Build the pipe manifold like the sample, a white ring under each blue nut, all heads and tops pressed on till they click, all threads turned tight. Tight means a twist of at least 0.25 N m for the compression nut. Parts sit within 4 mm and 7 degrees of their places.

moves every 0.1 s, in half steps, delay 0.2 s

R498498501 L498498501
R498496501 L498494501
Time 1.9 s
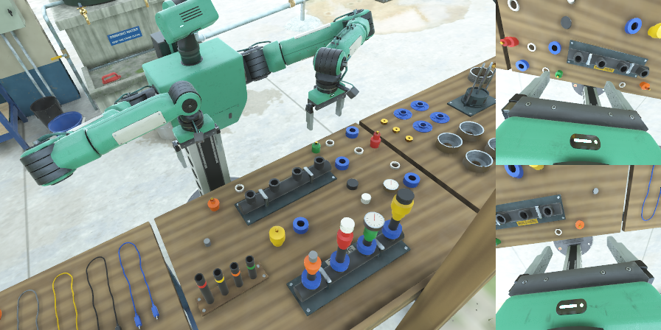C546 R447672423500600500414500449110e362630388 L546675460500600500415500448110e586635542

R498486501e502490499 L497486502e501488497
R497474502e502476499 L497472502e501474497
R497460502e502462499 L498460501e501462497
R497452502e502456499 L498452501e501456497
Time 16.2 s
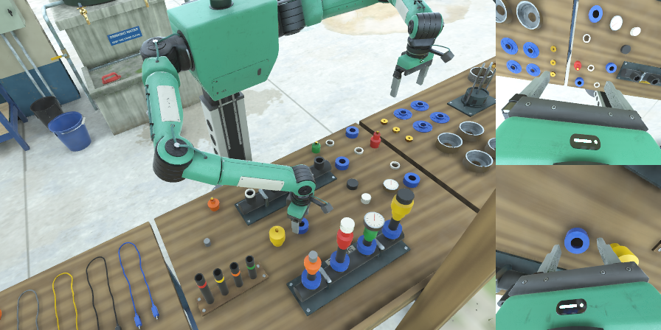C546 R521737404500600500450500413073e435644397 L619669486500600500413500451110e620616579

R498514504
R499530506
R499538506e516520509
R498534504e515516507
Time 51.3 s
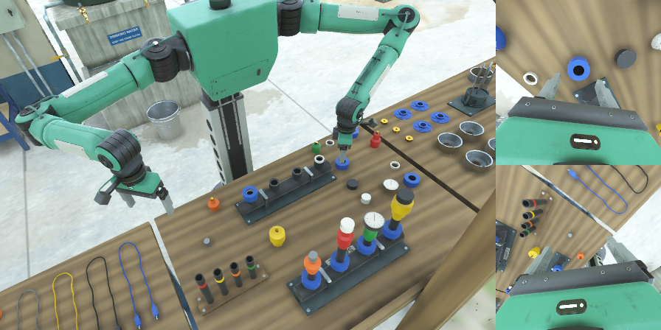C546 R418669376500600500404500530110e340629425 L570732473500600500479500402071e622635538

hold
hold
hold
hold
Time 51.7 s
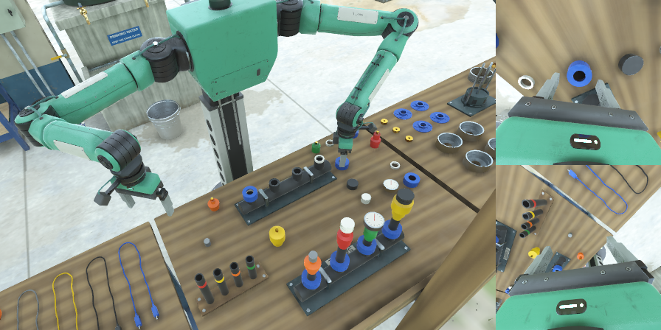C546 R418669375500600500404500529110e340629425 L570736473500600500481500402074e621637537

L502516499
L503532498e496510483
L503540501
L501538502
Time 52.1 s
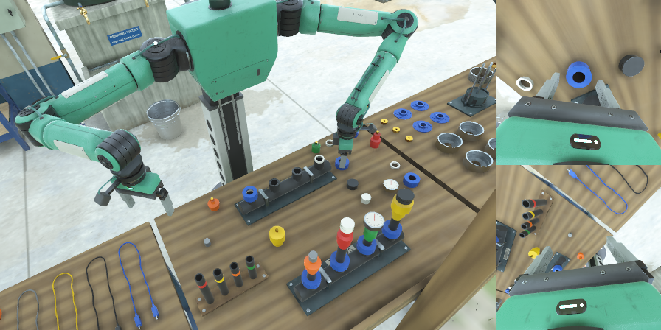C546 R418669375500600500404500529110e340629425 L571738473500600500481500402074e621638537

L499524503
hold
hold
L499498503499500498474
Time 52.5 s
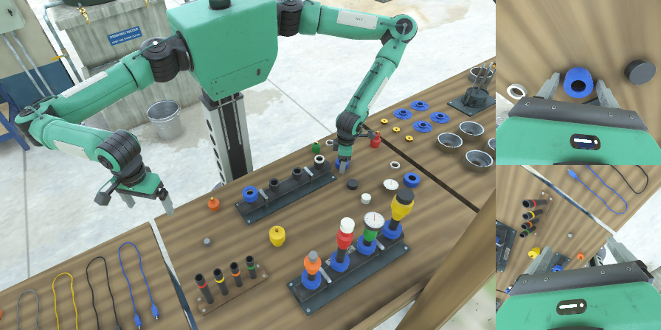C546 R418669375500600500404500529110e340628425 L571745473500600500481500402074e620641534

hold
hold
hold
hold
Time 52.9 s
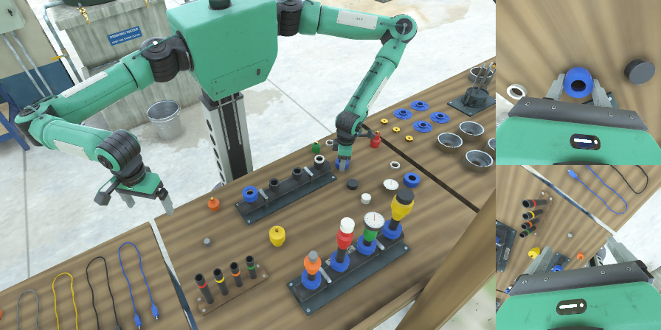C546 R417669375500600500404500530110e340628425 L571745473500600500481500402052e620641534

L499498503500500500495
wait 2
L500480500500498500500
L497458499500494500500
L488430496500482500500
L477410491500470500500e506466501
